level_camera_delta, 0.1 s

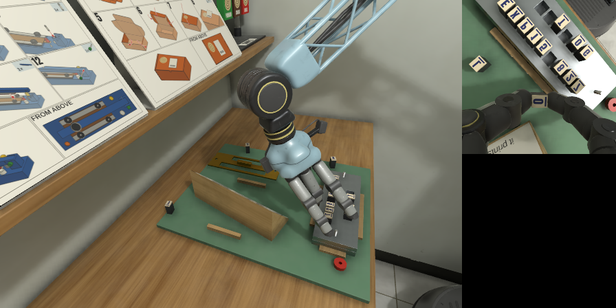R 148 423 437, 37 93 0, 34 -14 -93, 13, tips 0 -20 176, 30 111 167, 0 17 177, -30 112 167. Camera 511, -4 56 83, 100 8 0

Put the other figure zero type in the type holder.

R518480499501472503487t500506498i500492505m500491496r500492505
